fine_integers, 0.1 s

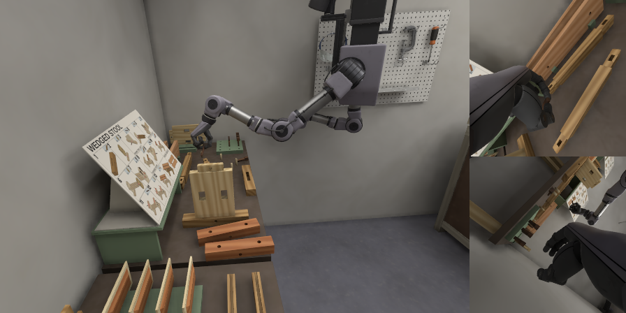R 513 -171 922, 100 -5 5, 6 100 -4, 36, tips 15 21 124, 23 73 126, 5 73 125, -13 73 122, -33 73 109. L 611 478 982, -21 9 -97, -93 -31 17, 0, tips 15 -35 108, 22 -54 109, 5 -45 62, -12 -42 56, -28 -40 51. Base. Camera -3 1377 1416, 41 -82 -40, -90 -43 -5
51264,-17128,92194,81,15182,-788,3635,1488,2127,12428,2278,7274,12582,500,7250,12549,-1309,7293,12183,-3343,7260,10916,61083,47808,98237,24809,-18118,-3463,0,1538,-3518,10797,2154,-5449,10908,500,-4464,6229,-1169,-4197,5600,-2763,-3964,5103,0,0,0

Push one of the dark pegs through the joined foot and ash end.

51241,-17143,92184,85,15185,-796,3623,1482,2137,12428,2315,7299,12581,500,7282,12546,-1337,7295,12180,-3377,7269,10917,59380,51471,96282,25431,-17578,-4876,47,1648,-3849,10625,2156,-5101,10717,500,-4467,6221,-1156,-4182,5618,-2742,-3972,5097,-5,25,1
